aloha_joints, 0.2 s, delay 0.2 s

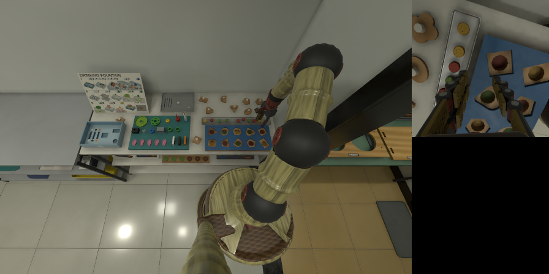R joints 30 33 38 84 -1 24 52, 515 -283 911, 0 -1 -100, -99 -16 0, 40. Torso joints 398. Base. Camera 36 176 1867, 41 -7 -91, -17 -99 0
[0.526, 0.572, 0.671, 1.468, -0.016, 0.424, 0.901, 0.30, 0.398, 0.000, 0.000, 0.000]

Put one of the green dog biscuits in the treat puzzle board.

[0.420, 0.711, 0.639, 1.332, -0.002, 0.449, 1.300, 0.30, 0.398, 0.000, 0.000, 0.000]
